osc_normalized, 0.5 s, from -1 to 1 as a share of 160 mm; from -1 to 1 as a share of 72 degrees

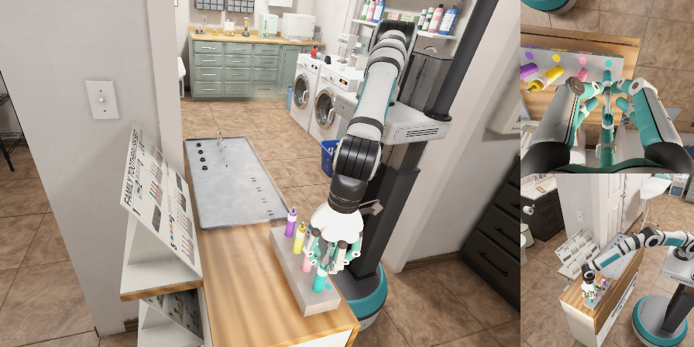R 562 505 147, 1 0 -100, 80 60 0, 30, tips 0 -23 146, 22 -7 147, 13 18 146, -13 19 146, -22 -7 147. Base. Camera 902 851 632, -35 -77 -53, -93 37 9

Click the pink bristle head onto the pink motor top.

[0.000, -0.108, 0.573, -0.004, 0.002, 0.000, 0.62, 0.000, 0.000, 0.000, 0.000, 0.000, 0.000, 0.000, 0.000, 0.000, 0.000, 0.000, 0.000, 0.000, 0.000, 0.000, 0.000, 0.000, 0.000]
